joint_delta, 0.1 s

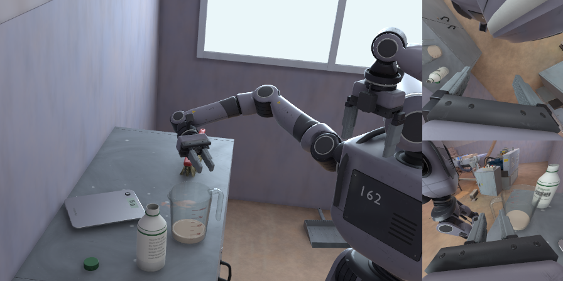R joints 40 105 -68 71 -4 103 -117, 277 -524 159, 23 92 -30, 97 -24 1, 29. L joints 161 -2 -110 61 -18 110 -117, 279 -9 453, 0 0 -100, 0 100 0, 94. Torso joints 367. Camera 1205 535 894, -60 -68 -42, -77 64 8

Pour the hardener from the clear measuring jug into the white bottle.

R499502490522502479489500
